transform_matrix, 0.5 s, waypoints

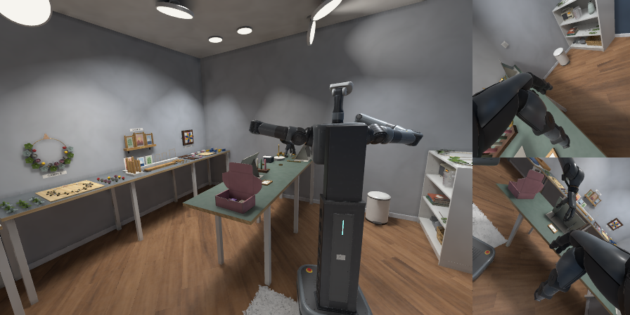R 482 -173 386, 1 0 -100, 8 100 1, 91, tips 16 -7 123, 28 100 125, 6 100 124, -17 101 121. L 504 256 308, -2 -1 -100, -76 65 1, 96, tips 17 13 122, 29 -104 124, 6 -106 125, -18 -106 121. Base. Camera -1247 348 649, 96 21 -20, 21 -98 -4
right matrix: -0.996 0.084 0.008 0.482 0.084 0.996 0.005 -0.173 -0.008 0.005 -1.000 0.386; gripper: 0.091; thumb: 0.016 -0.007 0.123; index: 0.028 0.100 0.125; middle: 0.006 0.100 0.124; ring: -0.017 0.101 0.121
left matrix: -0.649 -0.761 -0.016 0.504 -0.761 0.649 -0.007 0.256 0.016 0.008 -1.000 0.308; gripper: 0.096; thumb: 0.017 0.013 0.122; index: 0.029 -0.104 0.124; middle: 0.006 -0.106 0.125; ring: -0.018 -0.106 0.121
base: 0.000 0.000 0.000

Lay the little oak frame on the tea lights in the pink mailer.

right matrix: -0.996 0.084 0.009 0.481 0.084 0.996 0.003 -0.172 -0.008 0.004 -1.000 0.385; index: 0.028 0.101 0.124; middle: 0.006 0.101 0.124; ring: -0.018 0.101 0.121
left matrix: -0.171 -0.985 -0.006 0.521 -0.985 0.171 -0.020 0.315 0.020 0.002 -1.000 0.258; index: 0.029 -0.107 0.124; middle: 0.006 -0.107 0.125
